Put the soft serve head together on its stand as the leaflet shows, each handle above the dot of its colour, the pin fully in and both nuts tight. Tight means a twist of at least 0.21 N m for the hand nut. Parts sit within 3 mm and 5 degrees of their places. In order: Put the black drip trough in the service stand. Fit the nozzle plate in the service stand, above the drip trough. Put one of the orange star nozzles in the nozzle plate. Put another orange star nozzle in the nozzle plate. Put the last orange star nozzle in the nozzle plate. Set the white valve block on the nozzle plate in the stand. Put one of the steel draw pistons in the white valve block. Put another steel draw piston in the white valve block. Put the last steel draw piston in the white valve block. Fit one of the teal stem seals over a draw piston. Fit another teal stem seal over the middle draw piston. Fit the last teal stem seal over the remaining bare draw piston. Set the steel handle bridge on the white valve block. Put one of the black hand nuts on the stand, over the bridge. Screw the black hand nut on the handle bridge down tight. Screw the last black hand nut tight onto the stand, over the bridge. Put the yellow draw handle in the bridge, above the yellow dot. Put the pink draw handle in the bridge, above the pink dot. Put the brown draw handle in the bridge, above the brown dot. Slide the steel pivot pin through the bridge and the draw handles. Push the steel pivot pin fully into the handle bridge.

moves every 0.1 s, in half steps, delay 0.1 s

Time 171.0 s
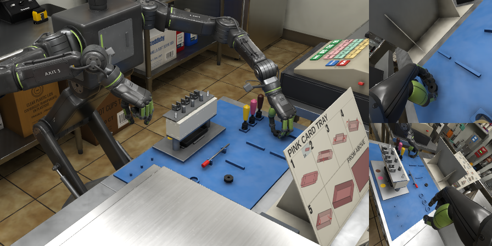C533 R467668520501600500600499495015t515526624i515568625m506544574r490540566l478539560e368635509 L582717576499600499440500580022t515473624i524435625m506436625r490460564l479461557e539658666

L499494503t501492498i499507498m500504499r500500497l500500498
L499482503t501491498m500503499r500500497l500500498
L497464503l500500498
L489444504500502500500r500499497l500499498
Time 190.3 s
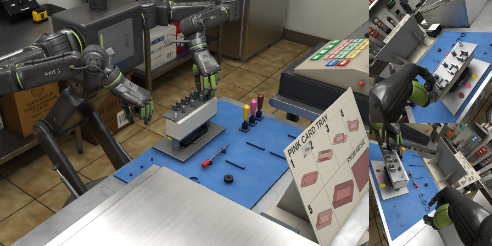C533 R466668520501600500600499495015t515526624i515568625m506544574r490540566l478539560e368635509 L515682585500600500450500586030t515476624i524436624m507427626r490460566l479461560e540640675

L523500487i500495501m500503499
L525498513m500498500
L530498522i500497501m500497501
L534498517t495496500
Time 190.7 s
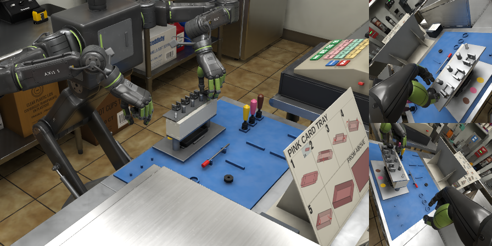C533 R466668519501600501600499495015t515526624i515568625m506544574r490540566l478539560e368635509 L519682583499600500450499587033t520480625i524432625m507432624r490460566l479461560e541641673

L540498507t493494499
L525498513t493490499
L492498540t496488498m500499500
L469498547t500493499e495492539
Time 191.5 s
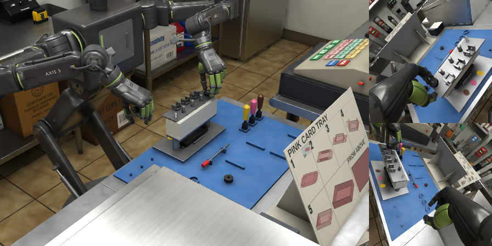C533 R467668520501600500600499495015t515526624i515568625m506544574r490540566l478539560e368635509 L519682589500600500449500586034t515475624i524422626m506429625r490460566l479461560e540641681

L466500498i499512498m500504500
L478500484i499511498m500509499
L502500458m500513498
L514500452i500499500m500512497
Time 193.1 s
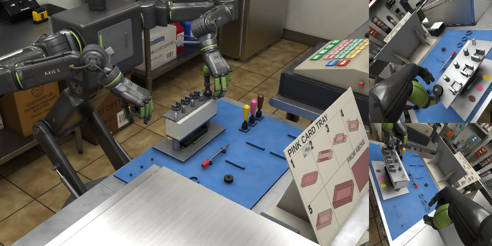C533 R466668520501600500600499495015t515526624i515568625m506544574r490540566l478539560e369635509 L525682585500600500450500586036t514482625i524431625m506431625r490460566l479461560e540642677

L468498546t499494499e497496537
L465498521t502501501e499494504
L468498497t503503501e502492480
L467500489i500509499
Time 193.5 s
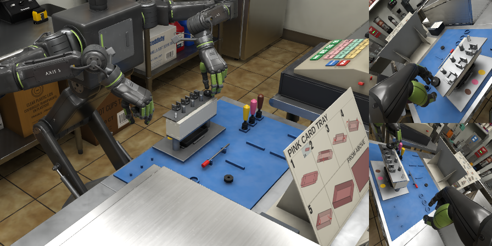C533 R467668520501600500600499495015t515526624i515568625m506544574r490540566l478539560e368635509 L520682590500600499449501586032t513474624i523422626m506431625r490460566l479461560e540641682

L466500492i500512498
L464500499i500512498
L478500496i499511498m501507499
L503500489i499508499m501513498
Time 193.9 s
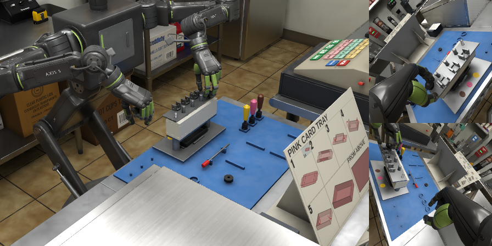C533 R467668519501600501600499495015t515526624i515568625m506544574r490540566l478539560e368635509 L515682588500600499449501586035t515476624i524431625m506420627r490460566l479461560e540640677

L515500487500492500500t500504500i500499500m501510497
L513500494500478500500i500495500m500507497
L509498501500468500500i500493501
L506498505500464500500i500494501
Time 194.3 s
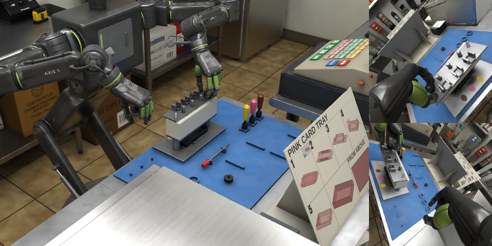C533 R466668520501600500600499495015t515526624i515568625m506544574r490540566l478539560e368635509 L517682586500600500441500580033t514479624i524432625m507429625r490460566l479461560e540640674

L504498505500462500500m500502499
L504498505500462500500m500501499
L504498505500464500500e496488466
L504498505500464500500m500499500
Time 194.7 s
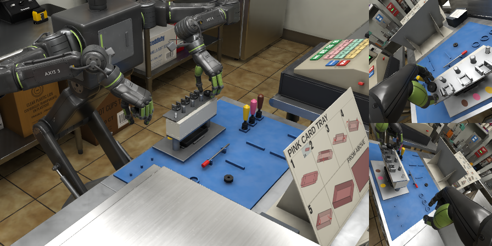C533 R466668520501600500600499495015t515526624i515568625m506544574r490540566l478539560e368635509 L519682586500600499420500560036t514479624i524427626m507430624r490460566l479461560e540640667

L503498503500472500500m500497501
hold
Lm500498501
hold
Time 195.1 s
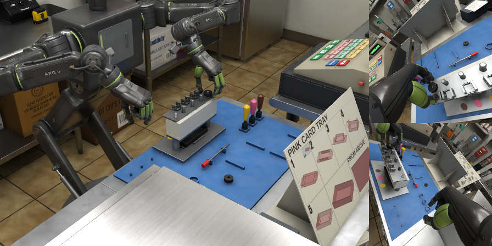C533 R467668519501600500600499495015t515526624i515568625m506544574r490540566l478539560e368635509 L519682586500600499412500547037t514479624i524427626m507428625r490460566l479461560e540638662

hold
Lt501495500i500505500m500504500
hold
L499498503500498500500t500495500i500506500m500505500
Lt500496500i500506500m500504500
Lt500496500i500501500m500505500
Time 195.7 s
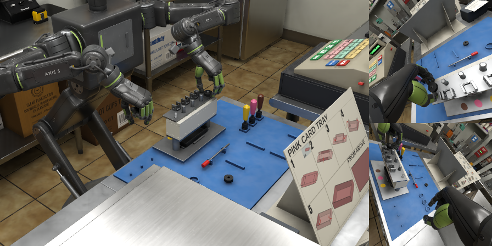C533 R467668520501600500600499495015t515526624i515568625m506544574r490540566l478539560e368635509 L519682586500600500412500547028t515475624i524432626m507432625r490460566l479461560e540638662

Lt500496500m499500500
Lt500495499i499505499m500502499
Lt501484495i499512497m500508497r500500497l500500498
Lt502479493i498514496m500511496l501500497
Lm499511496r500500497
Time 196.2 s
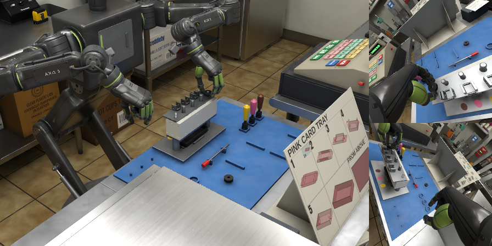C533 R466668519501600501600499495015t515526624i515568625m506544574r490540566l478539560e368635509 L519682586500600500411500546022t515471624i524435626m507434625r490460564l478461558e540638662

Lt502478493i498514496m499512496r500500497l501499498
Lr500500497l500500498
L501498502500510500500t502478492r500500497l500500498
L499498503500524500500t502477492r500500497l500500498
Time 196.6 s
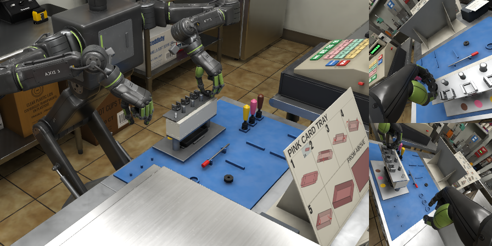C533 R467668519501600501600499495015t515526624i515568625m506544574r490540566l478539560e368635509 L519682586500600500412500547021t515471624i525436626m506435625r490460561l479460555e540638662

L499498504500534500500l500499498
L499498504500538500500r500499498l500499498
L499498503500538500500
L499498503500536500500t501474490i497515495m500513494r500499498l500499498
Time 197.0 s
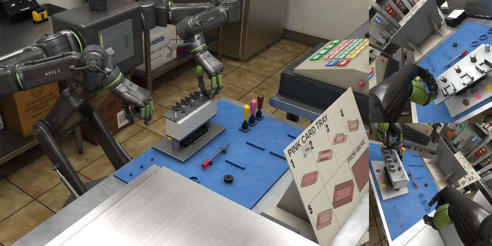C533 R467668520501600501600499495015t515526624i515568625m506544574r490540566l478539560e368635509 L519682586500600500427500568020t516471624i525436626m506435625r490459558l478459553e540639668

L499498503498536501500t501472489i497516495m500514494
L499498503498538501500i497516494r499499499e499502536
L499498503500538500500t501471488i497517494r499498499
L499498503500538500500
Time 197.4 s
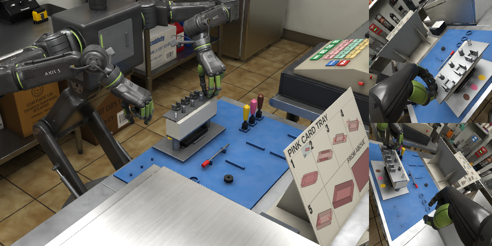C533 R467668520501600500600499495015t515526624i515568625m506544574r490540566l478539560e368635509 L519682586500600500448500586020t516470624i524436626m506435625r490458556l478458551e540641676

L499498503498538501500
L499498503498536501500
L499498503500536500500
L496498501500538500500
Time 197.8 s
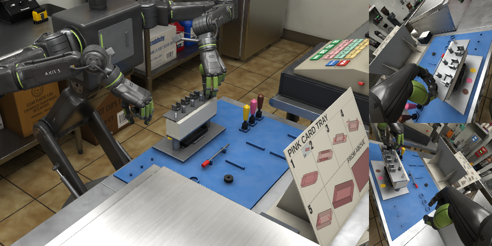C533 R467668520501600501600499495015t515526624i515568625m506544574r490540566l478539560e368635509 L519682586500600500474500597020t517470624i524436626m506435625r490457556l478458551e540642681

L496498501500538500500
L496498501500538500500
L496498501500530500500t498471488
L497498503500516500500
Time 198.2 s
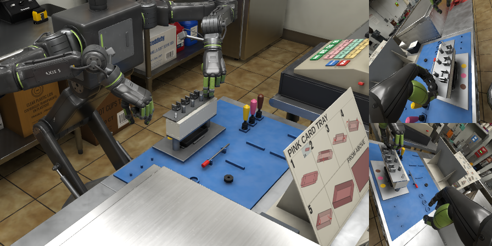C533 R467668520501600500600499495015t515526624i515568625m506544574r490540566l478539560e368635509 L519682586500600500501500600020t518470624i524436626m506436625r490457556l478458551e540643683

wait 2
Lt496471488
Lt497485495i499508497m500507497
Lt501500500i500501500m500501500
Lt500502500i500498500m500498500
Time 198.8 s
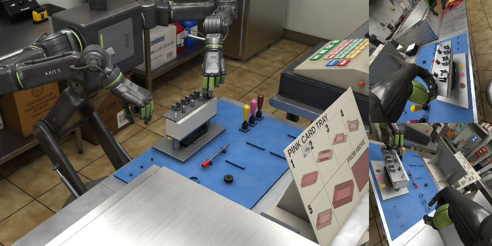C533 R467668520501600500600499495015t515526624i515568625m506544574r490540566l478539560e368635509 L519682586500600500505500600021t518471624i524435626m506435625r490457556l478458551e540644683

Lt500504500i500496500m500496500
Lt499508500i500491500m500492500r500501502l500501501
Lt498507500m500492500r501503503l501503503
Lt498504500i500493500m500496500r500502506l501502505
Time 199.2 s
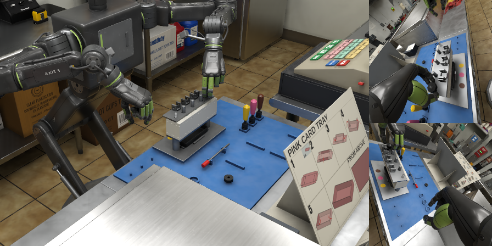C533 R466668520501600500600499495015t515526624i515568625m506544574r490540566l478539560e368635509 L519682586500600500505500600033t518477624i524429626m506429625r490458557l478459552e540644683

Lt498501500r500501504l500501503
L498498501500492500500i499498499m500501500l500500502
L498498501500476500500r500500502l500500502
L499498503500466500500i500502500
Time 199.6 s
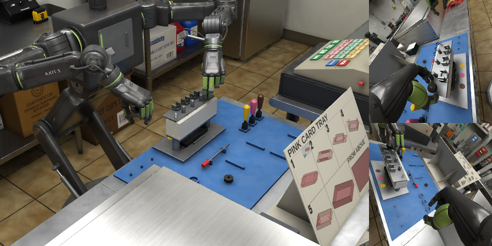C533 R467668520501600500600499495015t515526624i515568625m506544574r490540566l478539560e368635509 L519682586500600500500500600039t516480624i523425625m506427625r490460562l478461556e540644683

L501498502500462500500r500500502l501500502e502490493
Re500500500 L501498502500462500500r500500502l501500502
L501498502500464500500i500501500r500500502e502492485
L499500503500464500500r500500502l500500501
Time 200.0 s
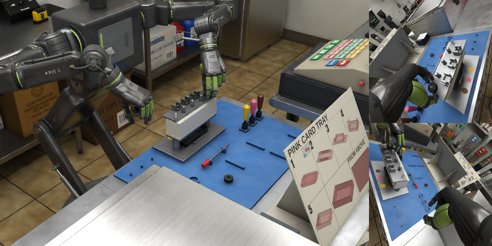C533 R467668520501600501600499495015t515526624i515568625m506544574r490540566l478539560e368634509 L519682586499600500472500596038t516480624i524427625m506427625r490460564l479461558e540642682

L499496503499462498500l500500501
L499500503500462500500
L499498503500464500500
L499498503500464500500e501488470
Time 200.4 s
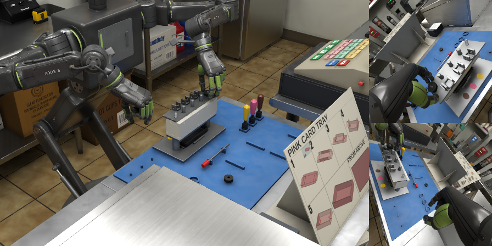C533 R467668520501600500600499495015t515526624i515568625m506544574r490540566l478539560e368634509 L519682586499600500447500584038t516480624i524427625m506427625r490460566l479461560e540641677

L499498503500462500500
L501498502500462500500
L501498502502464499500
L499498503502464499500
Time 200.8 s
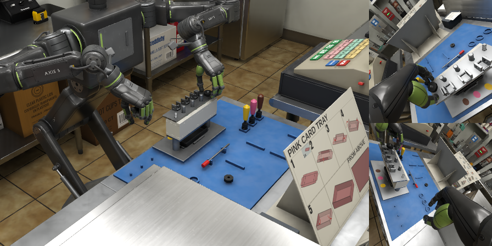C533 R467668520501600501600499495015t515526624i515568625m506544574r490540566l478539560e368634509 L519682586499600499425500566038t516480624i524427625m506427625r490460566l479461560e541639670

L499498503499464498500
L501498502499472498500
L501498502500486500500
L499498503
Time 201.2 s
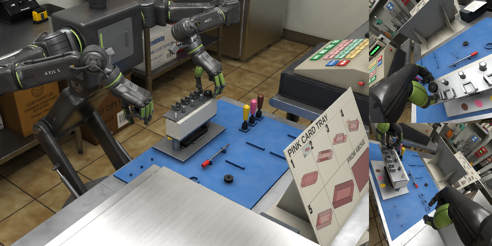C533 R466668519501600501600499495015t515526624i515568625m506544574r490540566l478539560e368634509 L519682586500600500412500547038t516480624i524427625m506427625r490460566l479461560e540639663

hold
hold
Lt499495500i500505500m500505500
hold
Li500505500m500505500
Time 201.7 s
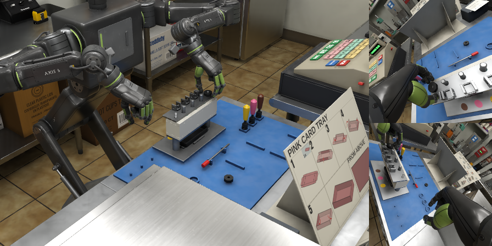C533 R467668520501600501600499495015t515526624i515568625m506544574r490540566l478539560e368634509 L519682586500600500412500547033t515477624i524430625m506430625r490460566l479461560e540639662

Lt500496500i500505500m500505500
Lt500496500i500505500m500505500
Lt500496500i500499500m500502500
Lt500496499i500503499m500503499
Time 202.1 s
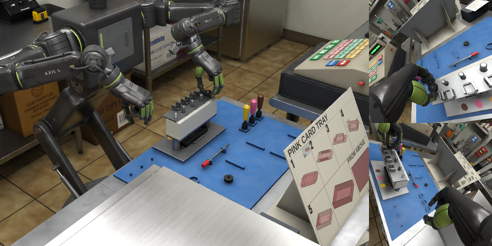C533 R467668519501600501600499495015t515526624i515568625m506544574r490540566l478539560e368634509 L519682586500600500412500547025t515473625i524433626m506434626r490460566l479461560e540639662

Lt502484495i499509497m500508496r500500498l500500498
Lt503475491i498515496m500513495r500500497l501500497
Lt502480494i498512497m500511496r500500497
Lt502480494i498512497r500500497l501499497
Lt502479493r500500497
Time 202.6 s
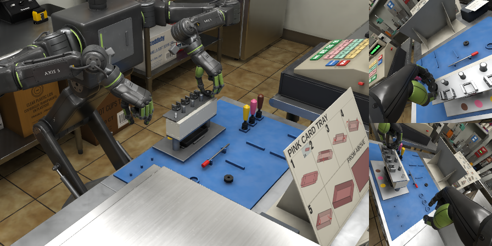C533 R467668520501600501600499495015t515526624i515568625m506544574r490540566l478539560e368634509 L519682586500600500412500547021t515471624i524435625m506435625r490460563l479461557e540639662

L499498503500508500500i498512496r500500497l500500498e501496510
L499498503500524500500t502478492i498513496m500511495r500500497l500500498e501496525
L499498503500534500500t502476491m500512495l500500498
L499498503500538500500t501473490i497515495m500513494r500499497l500499498
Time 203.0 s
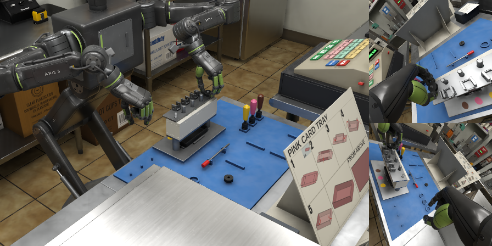C533 R466668520501600500600499495015t515526624i515568625m506544574r490540566l478539560e368635509 L519682586500600500418500557021t517471624i524435625m506436625r490460559l479460554e540638665

L498498501500538500500t500472489i497516495m500514494l500499498
L498498501500538500500t498472489
L499498503498538501500r499499499l500499499
L497498503498538501500t496472489i498515495
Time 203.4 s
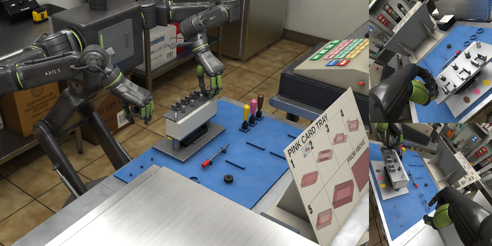C533 R467668520501600500600499495015t515526624i515568625m506544574r490540566l478539560e368635509 L519682586500600500437500577019t520470624i523436625m506437625r490459557l478459551e541639672

L497498503500538500500
L496498501500538500500t494472489r500498499
L496498501500532500500
L497498503498522501500e498500513
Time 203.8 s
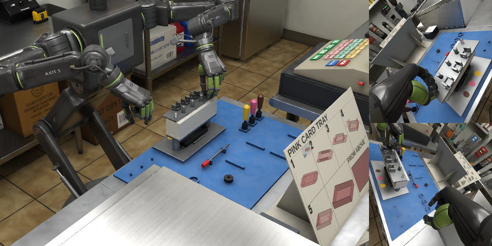C533 R467668520501600500600499495015t515526624i515568625m506544574r490540566l478539560e368635509 L519682586500600500460500592019t521470624i523436625m506437625r490457556l478458551e540641678

Re502500499 L499498503499516503500t492473489
L499498503500514500500e499496511
L497498503500514500500
L497498503500514500500t490473489
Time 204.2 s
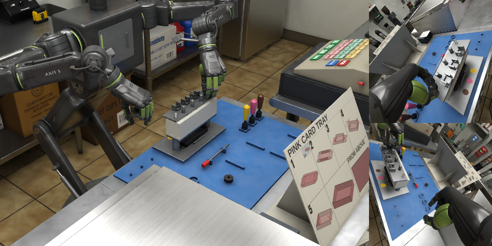C533 R466668520501600500600499495015t515526624i515568625m506544574r490540566l478539560e368635509 L519682586500600500471500596019t521470624i523436625m506437625r490457556l478458551e540641681

L499498503500514500500
L499498503500514500500
L497498503500514500500t489472488i499514495m500512495
L497498503500514500500
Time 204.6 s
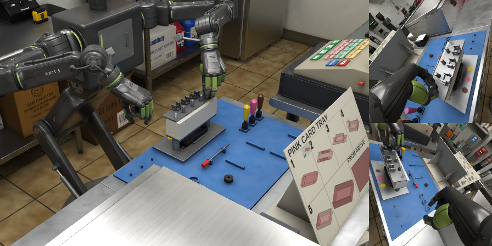C533 R467668520501600500600499495015t515526624i515568625m506544574r490540566l478539560e368635509 L519682586500600500480500598019t521470624i523436625m506437625r490457556l478458551e540641682

L499498503500514500500
L499498503500514500500t488473488
L499498503500516500500
L501498502500516500500
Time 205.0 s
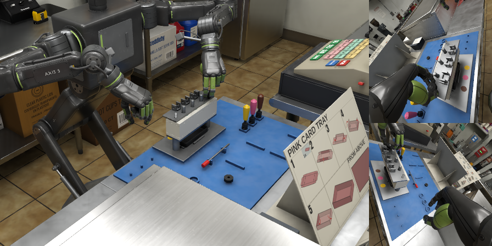C533 R466668520501600500600499495015t515526624i515568625m506544574r490540566l478539560e368635509 L519682586500600500489500599019t519470624i525437625m506435625r490457556l478458551e540642683

L503498503500514500500t488474489i498510497m500516494
L505498503500512500500
L505498503500512500500
L505498503500514500500
